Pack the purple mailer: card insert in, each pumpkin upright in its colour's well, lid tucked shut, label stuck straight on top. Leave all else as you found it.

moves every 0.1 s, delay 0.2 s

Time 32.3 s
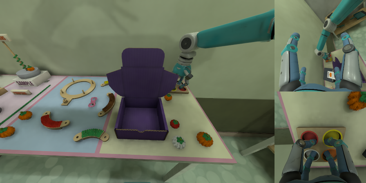C541 R553575355500600500435500576028t500479623i522500623m500521623r478500623e583494295 L500459298589539526528499404126t500573623i573500623m500427623r427500623e392478291 E500540

hold
hold
R500490499
R500480499
R501469497
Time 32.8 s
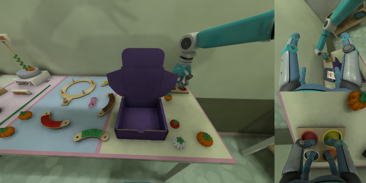C541 R553574355500600500435500576028t500479623i522500623m500521623r478500623e584494295 L500459298589539526528499404126t500573623i573500623m500427623r427500623e392478291 E500540

R501461492
R501459481
R501460471500499500500i488499495r513499495e535474493
R502461464
R501463460i488499495r513499495
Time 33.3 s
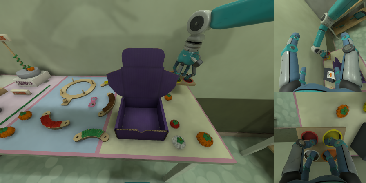C541 R553557350500600500435500576028t500479623i522500623m500521623r478500623e593486294 L500459298589539526528499404126t500573623i573500623m500427623r427500623e392478291 E500540

R499465459i487499495r513499495
R497467458i488499495r513499495
R495468457499499500500i488499495r513499494
R493469456i488498495r513498494
R488472455i487498494m500489495r513498494
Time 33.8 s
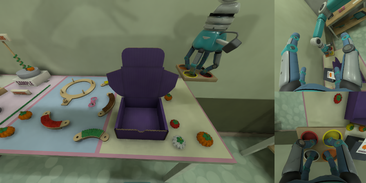C541 R553538329500600501434500575028t500479623i522500623m500521623r478500623e610474288 L500459298589539526528499404126t500573623i573500623m500427623r427500623e392478291 E500540

R484477455499499500500i487498495r513498495e503487498
R477484457i487498495r513498495e496489504
R470491460i488498495r513498495e485496511
R462502467i487498494r513498494
R457510475500499500500i487498494r513498494
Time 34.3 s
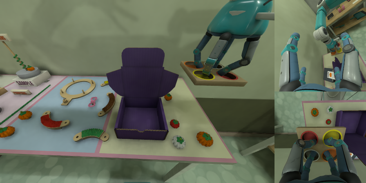C541 R544526306500600501433500574028t500479623i522500623m500521623r478500623e614466286 L500459298589539526528499404126t500573623i573500623m500427623r427500623e392477292 E500540

R456518484i488498495r513498495
R456523492i488498495r513498495
R456527496499499501500i488498495r513498495
R457529499i488498495r513498495
R460531503i488498495r513498495
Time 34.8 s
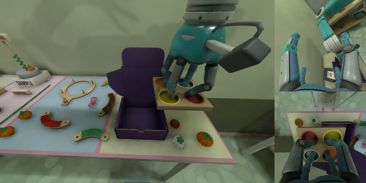C541 R520535296501600500432500574028t500479623i522500623m500521623r478500623e594473296 L500459298589539526528499404126t500573623i573500623m500427623r427500623e392478291 E500540

R464532505i488497495r513497495
R476529507i488497495r513497495
R489523507i488497495r513497495
R497513504i488497495r513497495
Ri488497495r513497495
